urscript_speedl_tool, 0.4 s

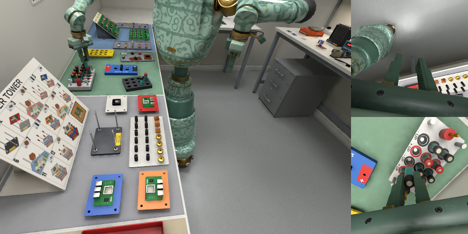R -452 496 1001, 0 100 1, -58 1 -82, 17. L 268 363 768, 0 100 0, -36 0 -93, 28. Base. Camera 1488, 6 65 76, 100 -9 0

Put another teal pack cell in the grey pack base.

speedl(in_tool([0.000, -0.001, 0.123, 0.00, 0.00, 0.00]), a=5) # right
rq_move(235) # right
speedl(in_tool([0.000, 0.000, 0.000, 0.00, 0.00, 0.00]), a=5) # left
rq_move(191) # left
set_base([0.000, 0.000, 0.000])
